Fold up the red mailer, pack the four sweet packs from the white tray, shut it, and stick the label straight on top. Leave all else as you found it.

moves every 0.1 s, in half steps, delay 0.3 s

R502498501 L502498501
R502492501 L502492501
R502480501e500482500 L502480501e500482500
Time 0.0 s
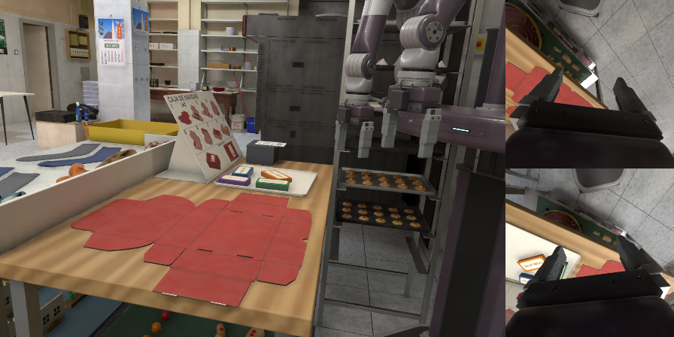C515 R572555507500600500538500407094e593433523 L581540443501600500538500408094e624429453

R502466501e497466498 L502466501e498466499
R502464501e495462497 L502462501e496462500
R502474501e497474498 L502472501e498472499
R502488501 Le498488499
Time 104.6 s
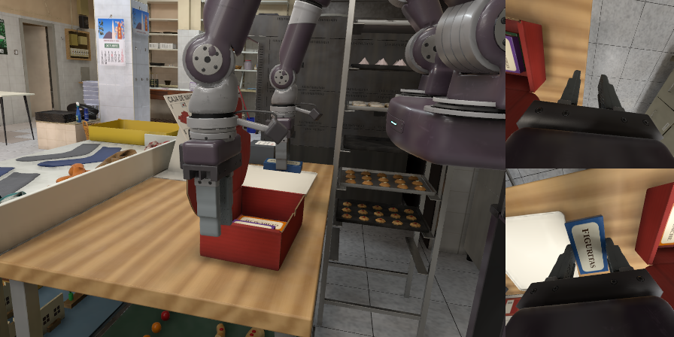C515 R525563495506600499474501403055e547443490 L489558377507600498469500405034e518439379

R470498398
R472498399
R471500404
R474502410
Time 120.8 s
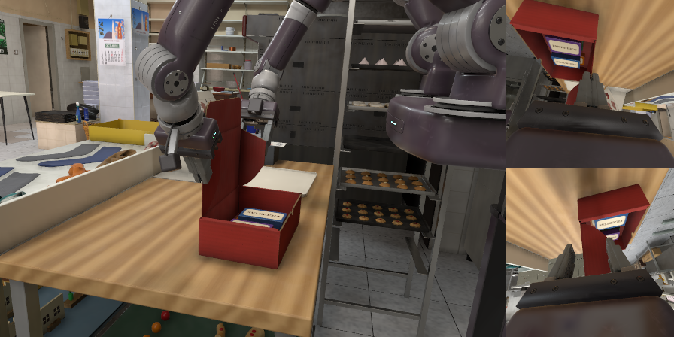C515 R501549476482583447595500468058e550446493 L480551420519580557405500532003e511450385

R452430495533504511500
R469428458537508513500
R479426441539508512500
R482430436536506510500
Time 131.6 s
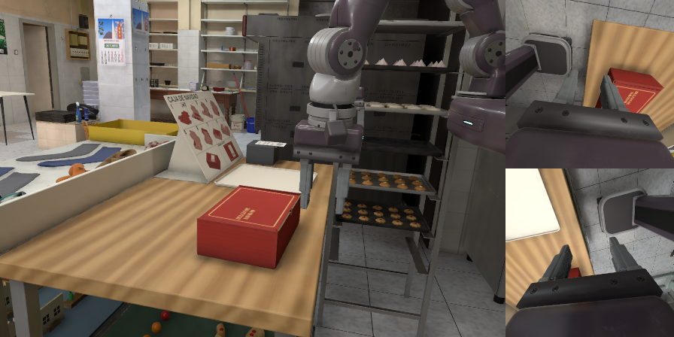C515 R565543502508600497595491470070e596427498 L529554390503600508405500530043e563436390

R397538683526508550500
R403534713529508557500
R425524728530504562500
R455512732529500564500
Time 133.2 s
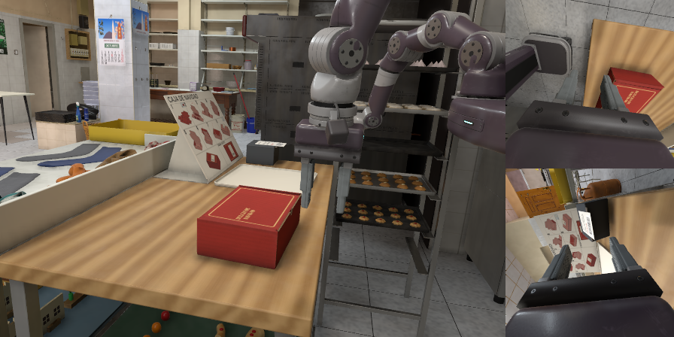C515 R560559608410536525535593491070e622478562 L530553391503600508405500530043e563436390

hold
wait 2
R500496496
hold
hold
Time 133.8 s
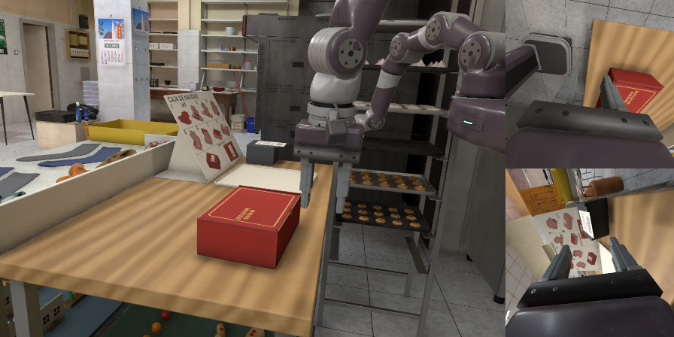C515 R561559608409534524533594491070e623479562 L530553391503600508405500530043e563436390

hold
R474512508502500501466 L481492473
R447526519 L459486448
R436534522501500498500 L450486440
R438532521501500498500 L450486440
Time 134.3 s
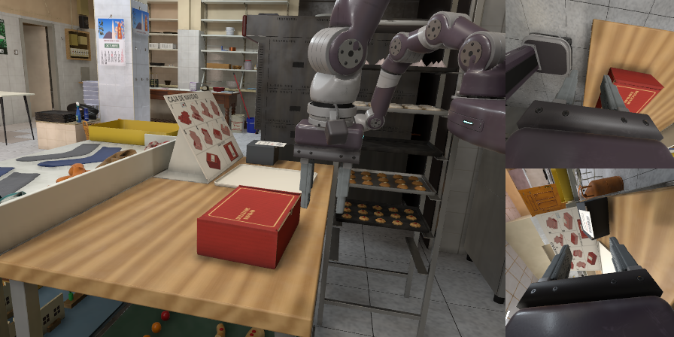C515 R561559607409534524533594491070e623479562 L530553391503600508405500530043e563436390

R449522516 L453484439
R459514510 L457486444
R468506507 L475492464
R474502505
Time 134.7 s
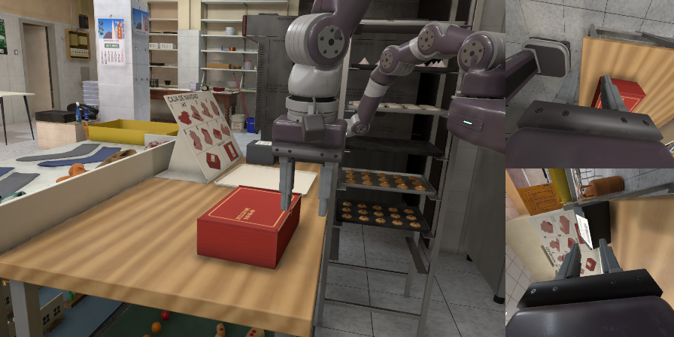C515 R547566612409534523533594492036e616490562 L519550379503600509405500530043e561440383

R475500506 L501498498
R478500506
R486498503
hold
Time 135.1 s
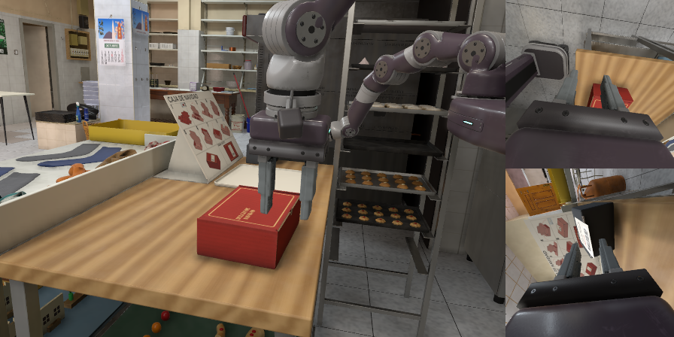C515 R539568615409534523533594492036e612497560 L513549371503600509405500530043e559443379

hold
hold
hold
hold
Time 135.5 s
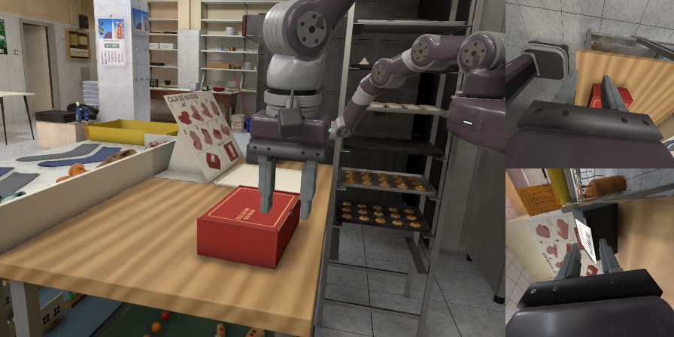C515 R536569616409534524533594492036e610499559 L513549371503600508405500530043e559443380

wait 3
R501498498502500501464 L501498498
hold
L501500498
hold
R504494498
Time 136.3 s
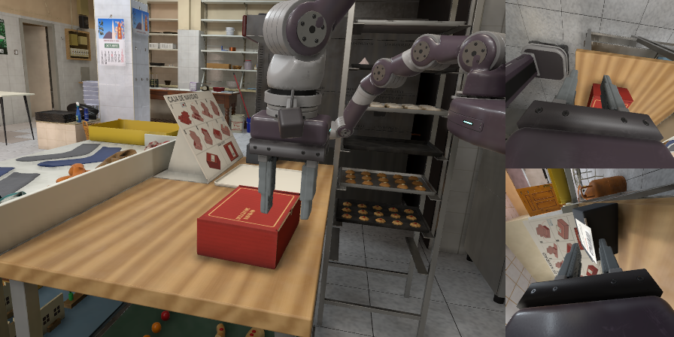C515 R536569616409534524533594492021e610499559 L513549371503600508405500530043e559443380

R507484497
R511474497
R514464497
R519456495
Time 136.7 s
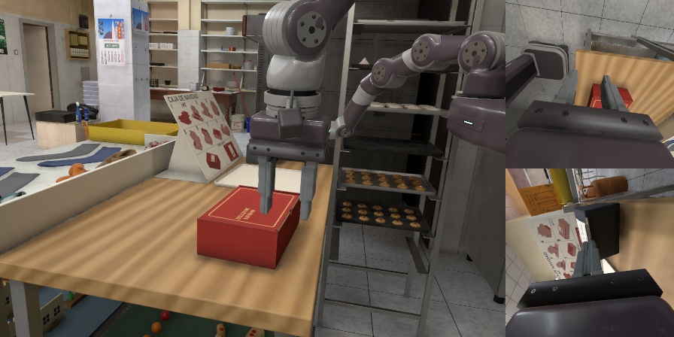C515 R536568616409534524533594492000e610498559 L513549371503600508405500530043e559443380

R525444494500498500500
R528434491
R525430485 L501498498
R509452450
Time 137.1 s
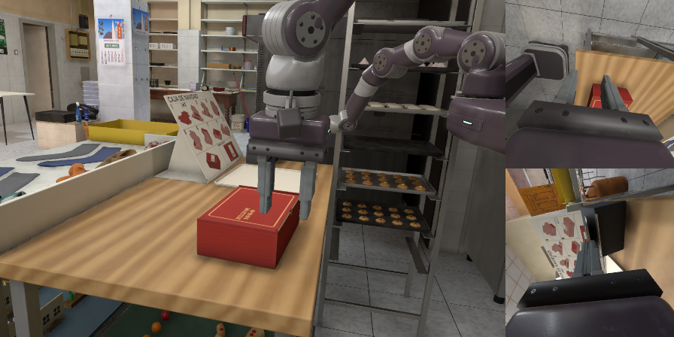C515 R539561615409534524533594492000e611489560 L513549371503600508405500530043e559443380

R492478412
R484490395500500500500
R484494390
R484494390499500502500
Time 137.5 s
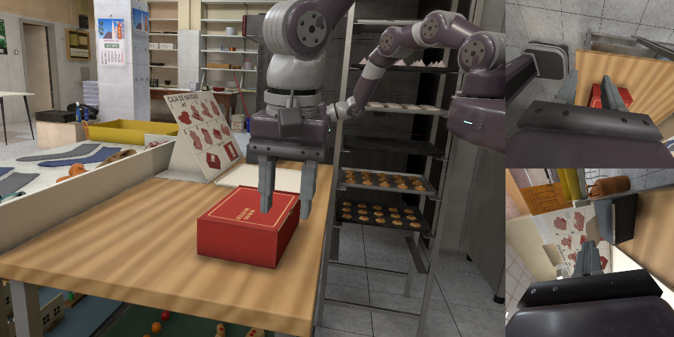C515 R543549610409534524533594492000e613474559 L513549371503600508405500530043e559443380

R486494391
R486496391
R485494393
R483494392499500502500
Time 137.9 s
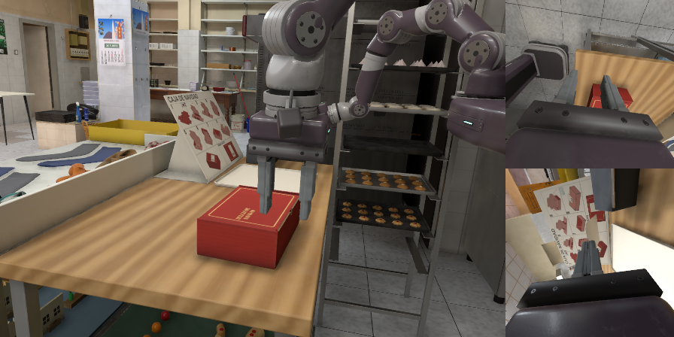C515 R540547586410534525533594492000e607464549 L513549371503600508405500530043e559443380

R484496390
R486496391e454490437 Le501502498
R487494392
R486494394500500500500
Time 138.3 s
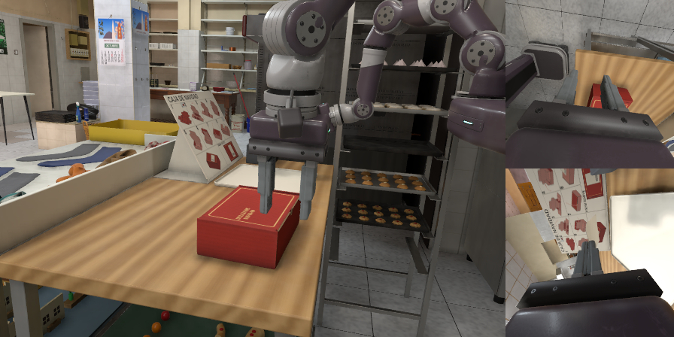C515 R536546563410534526533594492000e599460537 L513549371503600508405500530043e559443380

R485496393
R485498393499500502500
R486498394
R486500394
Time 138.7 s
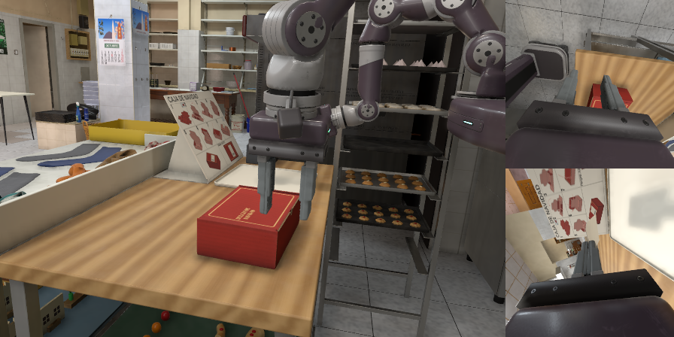C515 R533546540410535526534594491000e590457522 L513549371503600508405500530043e559443380

R485500396500500500500
R485502396
R486502394
R486500394
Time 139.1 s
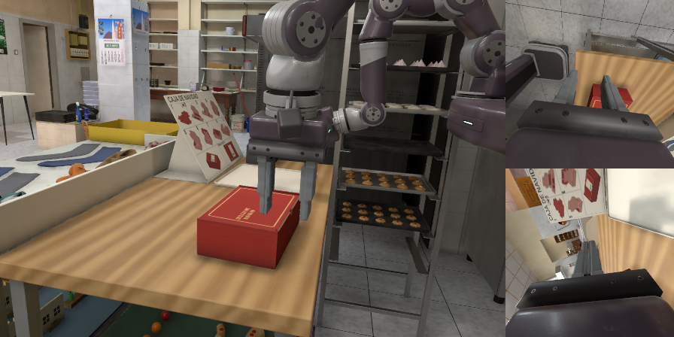C515 R529546516410534526533594491000e583458500 L513549371503600508405500530043e559443380

R485500396500502500500
R487502397
R487502397
R485500396
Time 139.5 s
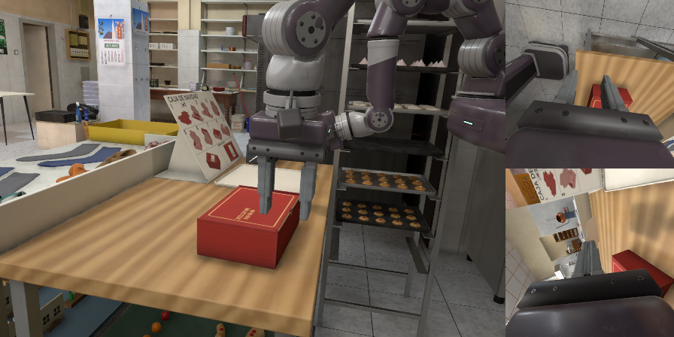C515 R525546492410534527533594491000e583458478 L512549371503600508405500530043e559443380

R485500396
R487500397500502500500
R487500397
R487502397
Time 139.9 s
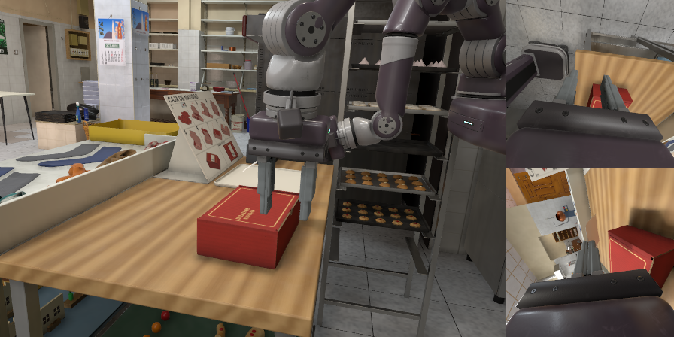C515 R521547469410534528533594491000e586460459 L513549371503600508405500530043e559443380

R487500404
R493498442
hold
hold
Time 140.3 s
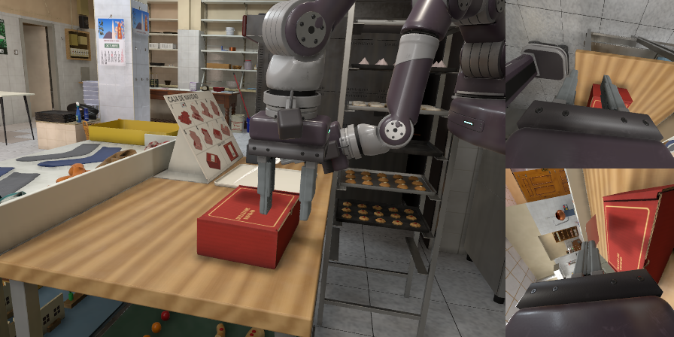C515 R517548446411534529533594491000e591465445 L513549371503600508405500530043e559443380

R502498504
R501502503
R494514506
R488526512
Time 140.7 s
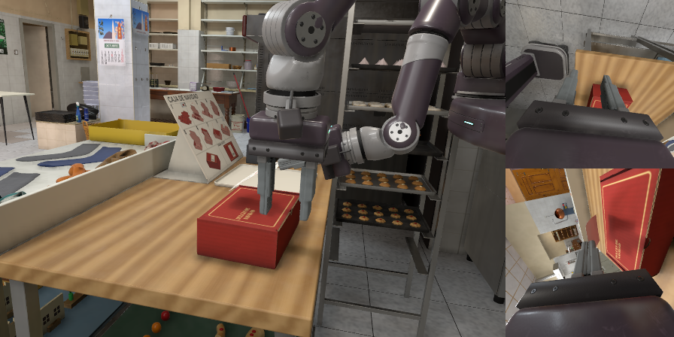C515 R516548438411534529533594491000e592467442 L513549371503600508405500530043e559443380

R489532514
R494534510
R505536503
R514536499
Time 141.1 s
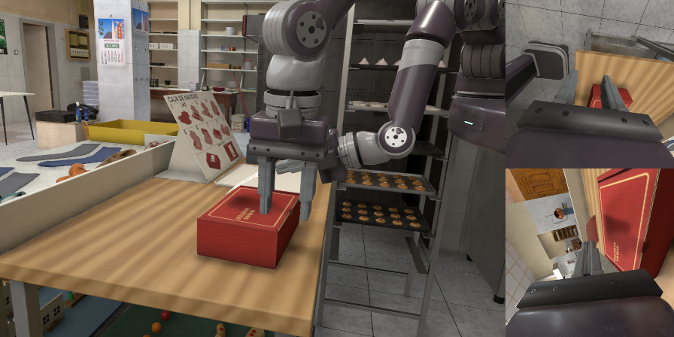C515 R514551439411534529533594491000e590470442 L513549371503600509405500530043e559443380

R521536496
R521534496
R515530498
R510524499
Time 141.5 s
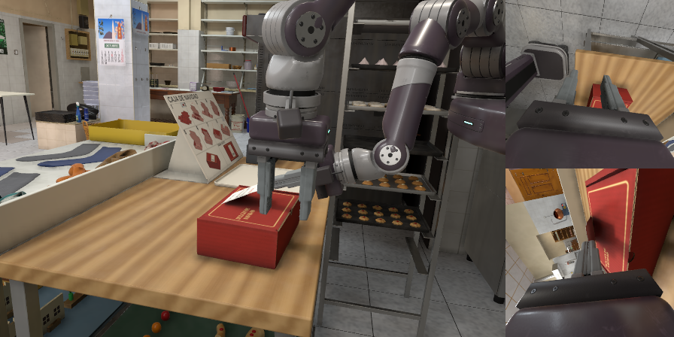C515 R514560440411534529533594491000e589477442 L512549371503600508405500530043e559443380

R506512501
hold
hold
hold
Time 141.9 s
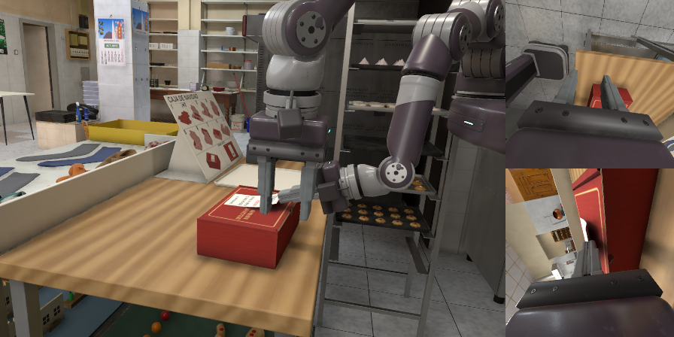C515 R517567439411534529533594491000e590484440 L513549371503600508405500530043e559443380

hold
R504494500500502500514
R504488500
R508488498
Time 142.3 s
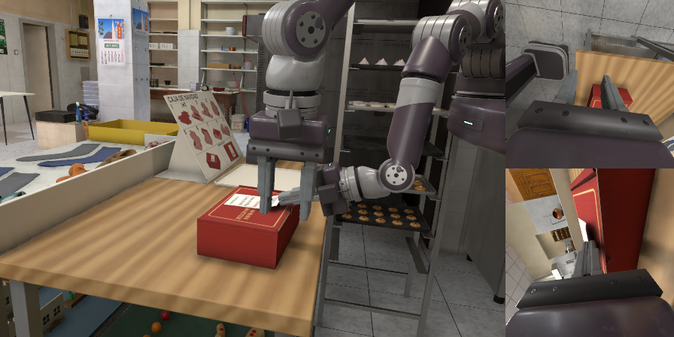C515 R517567439410534529533594491000e590484440 L512549371503600509405500530043e559443380

R516492496
R526492495
R527486493498500496500
R504468500492500479500
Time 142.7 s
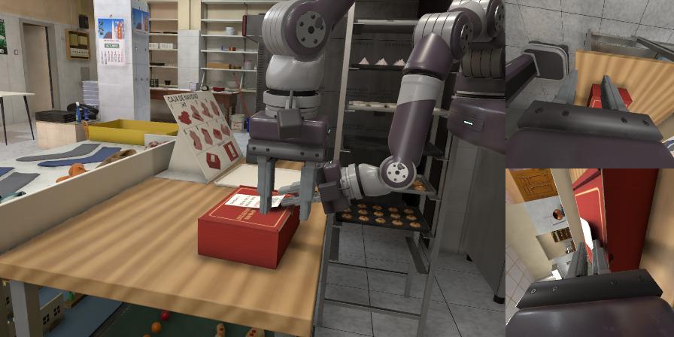C515 R518566439411534529533594490014e590483439 L513549371503600509405500530043e559443380

R480462509487500460500
R465492516487500452500
R459528518489500456500
R473538510492500474500
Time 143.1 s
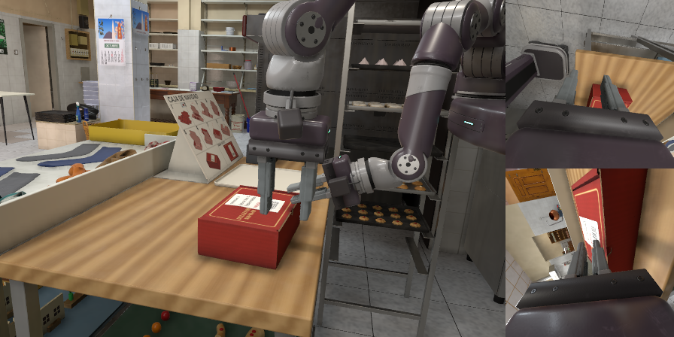C515 R522562438413541528539591488014e592475439 L513549371503600509405500530043e559443380

R492530502
R503514499498500499500
R502498501
R483482509
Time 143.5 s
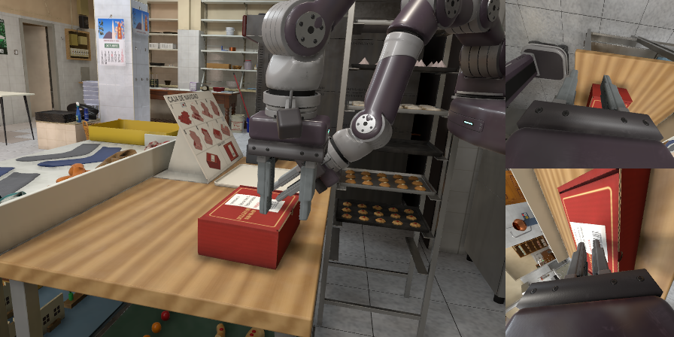C515 R514566440429566524564575481014e585468447 L512549371503600508405500530043e559443380

R466476514
R472496511
R492518505
R503514502
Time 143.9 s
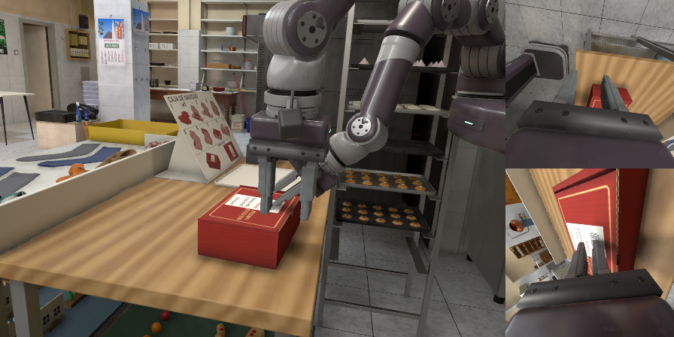C515 R513566441429567523564574480014e584469448 L513549371502600509405500530043e559443380

R499498502
R481484508
R466478514
R477496512
